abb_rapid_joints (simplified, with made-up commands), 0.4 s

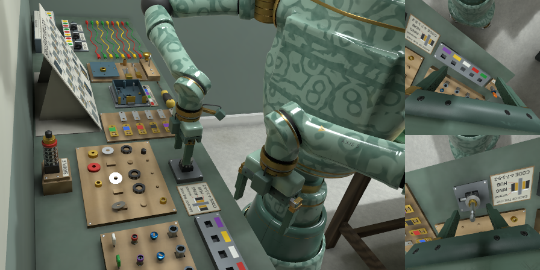R joints 79 53 -110 124 86 -83 125, 332 -222 61, 0 -1 -100, 39 92 -1, 61. L joints 85 29 -96 109 109 -99 111, 407 92 145, 0 0 -100, 1 100 0, 110. Torso joints 379. Base. Camera 935 341 688, -64 -53 -56, -71 69 15
T_ROB_R: MoveAbsJ [79.1,53.0,-109.7,124.1,86.3,-83.2,124.8], v10, fine, tool0;
T_ROB_R: g_MoveTo 61.4;
T_ROB_L: MoveAbsJ [85.3,29.3,-96.1,109.1,108.6,-99.0,110.9], v10, fine, tool0;
T_ROB_L: g_MoveTo 110.0;
Set_torso [378.9];
Set_base [0.0,0.0,0.0];

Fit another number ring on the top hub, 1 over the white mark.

T_ROB_R: MoveAbsJ [80.7,58.0,-107.9,119.3,90.5,-81.4,90.7], v150, fine, tool0;
T_ROB_R: g_MoveTo 46.4;
Set_base [0.0,-0.1,0.0];
